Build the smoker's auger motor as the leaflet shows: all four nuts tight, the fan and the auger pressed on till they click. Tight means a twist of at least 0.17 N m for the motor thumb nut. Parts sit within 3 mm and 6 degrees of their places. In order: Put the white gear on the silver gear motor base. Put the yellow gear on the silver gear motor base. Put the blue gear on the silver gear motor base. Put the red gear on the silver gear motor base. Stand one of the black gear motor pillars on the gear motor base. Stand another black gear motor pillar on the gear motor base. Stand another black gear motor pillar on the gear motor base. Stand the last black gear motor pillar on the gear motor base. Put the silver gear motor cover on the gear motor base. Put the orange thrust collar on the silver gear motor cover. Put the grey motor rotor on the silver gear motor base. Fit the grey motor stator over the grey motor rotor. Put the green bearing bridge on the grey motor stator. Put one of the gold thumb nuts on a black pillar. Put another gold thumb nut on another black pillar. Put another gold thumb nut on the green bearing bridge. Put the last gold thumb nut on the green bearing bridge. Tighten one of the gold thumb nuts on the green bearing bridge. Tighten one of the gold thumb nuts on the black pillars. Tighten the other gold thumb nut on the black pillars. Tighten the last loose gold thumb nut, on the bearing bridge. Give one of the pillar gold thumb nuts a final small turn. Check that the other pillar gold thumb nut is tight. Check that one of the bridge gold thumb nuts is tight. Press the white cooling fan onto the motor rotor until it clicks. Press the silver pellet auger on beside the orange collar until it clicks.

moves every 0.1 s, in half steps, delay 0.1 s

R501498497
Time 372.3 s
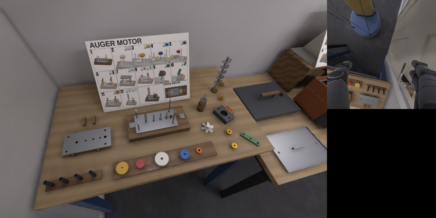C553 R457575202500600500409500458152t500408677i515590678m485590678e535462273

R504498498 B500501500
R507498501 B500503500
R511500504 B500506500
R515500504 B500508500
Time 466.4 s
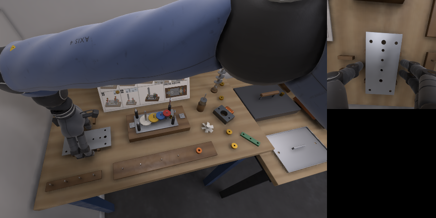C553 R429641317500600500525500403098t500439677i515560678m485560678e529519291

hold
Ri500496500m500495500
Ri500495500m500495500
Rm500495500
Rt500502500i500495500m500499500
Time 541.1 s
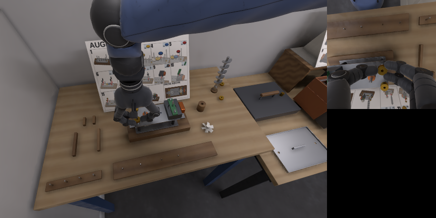C553 R479621327500600500400500492013t500481658i515516660m485516660e581500311

R499508498
R501510497
R499508498
R501512497
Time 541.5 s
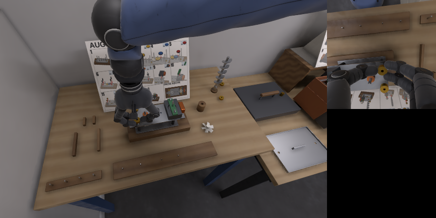C553 R479623327500600500400500492012t500481658i515516660m485515660e581501311

R499510498t500504498i500497498m500497498
R499508498
R499508498i500496498
R499508498t500505498m500497499
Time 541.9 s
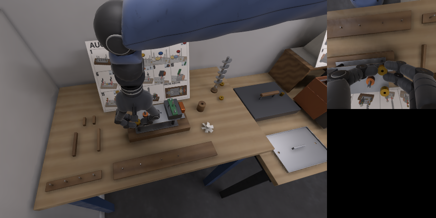C553 R479626327500600500400500492012t500481658i515516659m485514659e581503312

R499498498i500495499
hold
hold
R499498498
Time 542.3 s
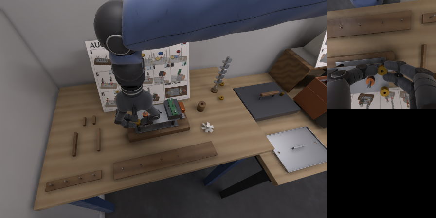C553 R479625327500600500400500492012t500481658i515516659m485514659e581503312

hold
hold
R499498498
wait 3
Ri500496498m500498499
Rt500502500i500498500m500499500
Rt500499500i500501500m500501500
Rt500498500i500502500m500502500
Rt500497500i500503500m500503500
Rt500496500i500504500m500504500
R499498498t500495500i500506500m500508500
Rt500497500
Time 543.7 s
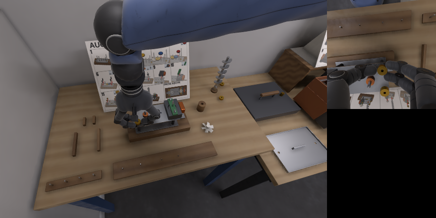C553 R479626327500600500400500492018t500477658i515519660m485517659e581503312

Rm500505500
Rm500502501
hold
hold
R499494498
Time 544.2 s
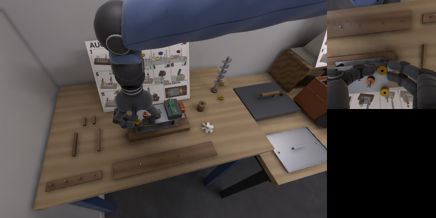C553 R479626327500600500400500492027t500474658i515524660m485524660e581503312

R499480498
R501462497e498470495
R521440508500502500500e511436491
R547422521e539432493
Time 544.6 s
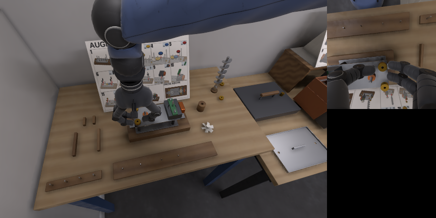C553 R480620328500600500400500493027t500474658i515524660m485524660e581499311

R575428539500504500500e569456502
R597452550499504498500e584478506
R608476559499506498500e587490507
R608488559499506498500e586498505
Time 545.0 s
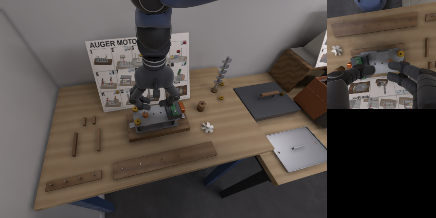C553 R498608337500600500400500495027t500474658i515524660m485524660e596488311

R607496557499506498500e585504503
R606502555499506498500e580508501
R607508557500506500500e577512500
R607514557500506500500e574516499
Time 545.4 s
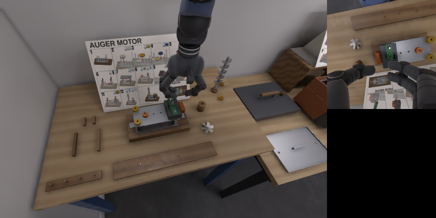C553 R521608350500600500400500500027t500474658i515524660m485524660e615487311

R609520556499506498500e569520497
R606526555501506497500e565526497
R604532556502508499500e560528497
R602536555502506499500e560536497
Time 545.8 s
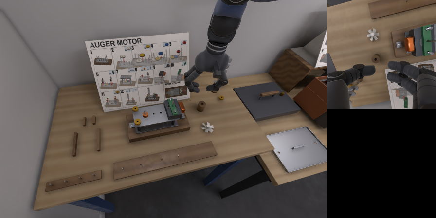C553 R545614362500600499400500505027t500474658i515524660m485524660e632491310

R600544551502506499500
R597552550502506499500
R590560547502504499500
R583568542502504499500
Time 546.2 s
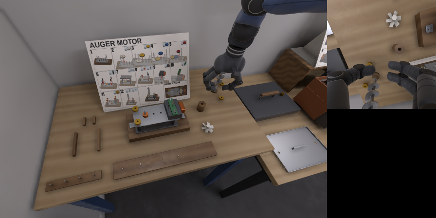C553 R567624374500600499400500509027t500474658i515524660m485524660e644498309

R560560530e508534503
R535544515502502499500e502528504
R511520506e495520504
R504506498
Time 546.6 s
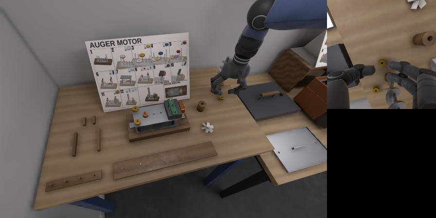C553 R579637380501600499401501511027t500474658i515524660m485524660e649505309

R498498496
hold
hold
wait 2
R498494496
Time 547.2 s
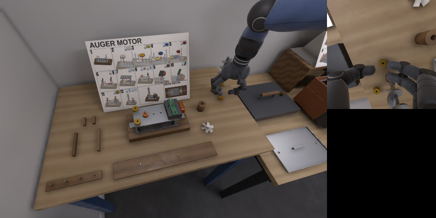C553 R579637380501600500401501511027t500474658i515524660m485524660e649506309

hold
hold
hold
R498516496
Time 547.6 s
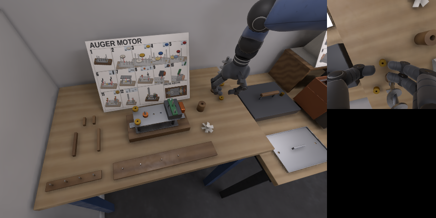C553 R579637380501600500401501511027t500474658i515524660m485524660e649506309

R498534496
R500542496
R500536496
R500524496
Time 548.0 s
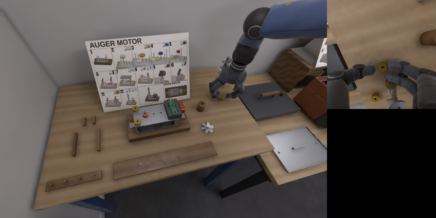C553 R579645380501600499401501511027t500474658i515524660m485524660e648509310

R498510496
hold
hold
hold
hold
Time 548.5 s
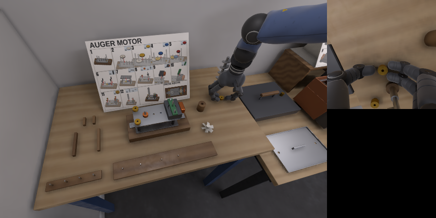C553 R579647380501600500401501511027t500474658i515524660m485524660e648512310

hold
R501498497
hold
R501496497
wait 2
Rt500505500i500496500m500496500
Rt500506500i500495500m500495500
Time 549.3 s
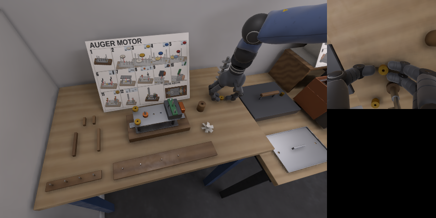C553 R579647380501600500401501511027t500474658i515524660m485524660e648512310

Rm500495500
Rt500503500i500495500m500495500
Rt500502500i500495500m500495500
Rt500502500i500495500m500495500
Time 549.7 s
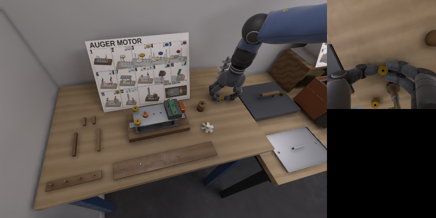C553 R579647380501600500401501511016t500480658i515519660m485519660e648512310

Rt500498500i500501500m500495500
Rt500499500i500499500m500499500
Rt500502499i500498499m500499499
Rt500505498i500496498m500498498
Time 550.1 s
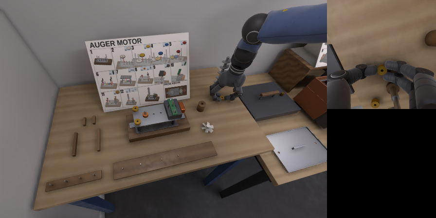C553 R579647380501600500401501511014t500479658i515517660m485514661e648512310

R499496498i500497499m500499499
R499494498m500498499
R497490497
R490474493t500504499i500496499m500497499e492490501
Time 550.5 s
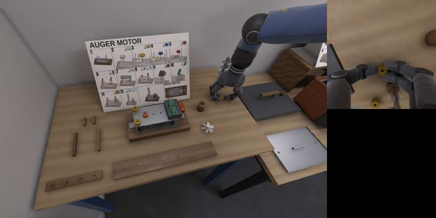C553 R579647380501600500401501511012t500481658i515516660m485515660e648512310

R479454488e487478501
R448434473m500496499e479472503
R416422461e463470506
R398422454e447468509
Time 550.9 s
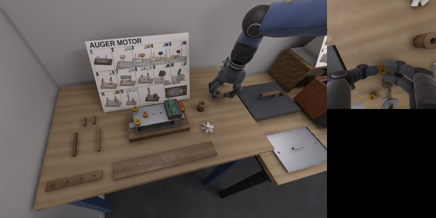C553 R573639377501600500401501511011t500481658i515516660m485515660e647507310

R390428451t500505498i500495498m500496498e434468510
R388434447e430472510
R386440446t500506497i500494497m500495497e427478509
R386448446e423484509
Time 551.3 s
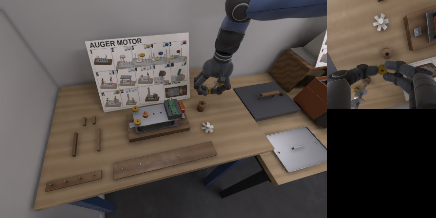C553 R550624368501600500401501511011t500482658i515515660m485514660e635498311

R382452448e416484508
R381458446e410486506
R386468446e411492503
R410482457
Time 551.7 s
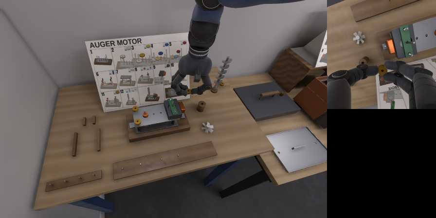C553 R525614357501600500401501511010t500482658i515515660m485514660e618494313

R441492472
R472496486
hold
R501498497
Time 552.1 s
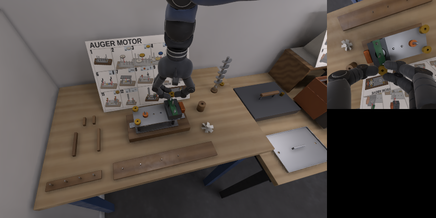C553 R511612351501600500401501511010t500482658i515515660m485514660e607493313

hold
R498496496
R498496496
R498498496
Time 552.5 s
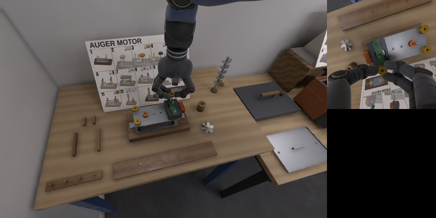C553 R511612351501600500401501511010t500482658i515515660m485514660e607493313

R496502495
R494504496
R497506497
R498508496
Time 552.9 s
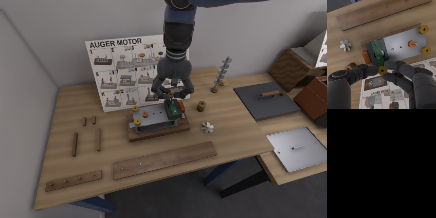C553 R510613351501600500401501511010t500482658i515515660m485514660e607494313

R500510496
R500510496
R498508496
R499508498
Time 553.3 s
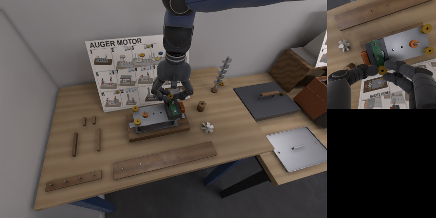C553 R510616351501600500401501511010t500482658i515515660m485514660e606496313

R499508498
R498508496
hold
R499498498
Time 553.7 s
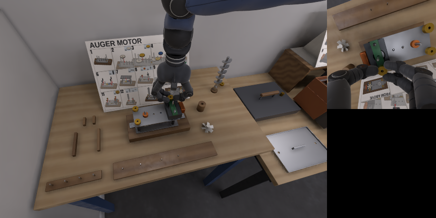C553 R510617351501600500401501511010t500482658i515514659m485514659e606497313

Ri500496499m500497500
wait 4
R499496498
hold
hold
